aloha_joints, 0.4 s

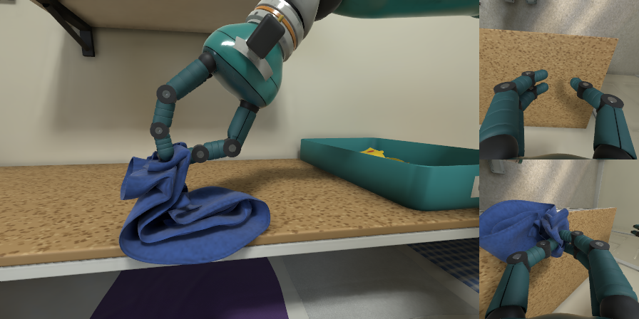R joints 114 67 -73 124 107 -49 -15, 409 19 863, -8 65 -76, -3 76 65, 1, tips 0 -9 144, 12 7 145, -12 11 145. L joints 114 105 -67 111 108 -97 -54, 447 385 915, -1 0 -100, 0 100 0, 34, tips 0 26 145, 12 -25 146, -12 -25 147. Torso joints 321. Base. Camera 180 -14 897, 97 -14 -19, -15 -99 0
[1.986, 1.826, -1.175, 1.936, 1.890, -1.693, -0.946, 0.27, 0.000, 0.026, 0.145, 0.012, -0.025, 0.146, -0.012, -0.025, 0.147, 1.985, 1.174, -1.273, 2.167, 1.871, -0.847, -0.269, 0.01, 0.000, -0.009, 0.144, 0.012, 0.007, 0.145, -0.012, 0.011, 0.145, 0.321, 0.000, 0.000, 0.000]

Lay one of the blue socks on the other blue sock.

[1.986, 1.825, -1.174, 1.936, 1.889, -1.694, -0.946, 0.27, 0.000, 0.026, 0.145, 0.012, -0.025, 0.146, -0.012, -0.025, 0.146, 1.650, 1.299, -1.120, 2.179, 2.093, -0.655, -0.726, 0.00, 0.000, -0.004, 0.142, 0.012, 0.004, 0.144, -0.012, 0.006, 0.144, 0.321, 0.000, 0.000, 0.000]
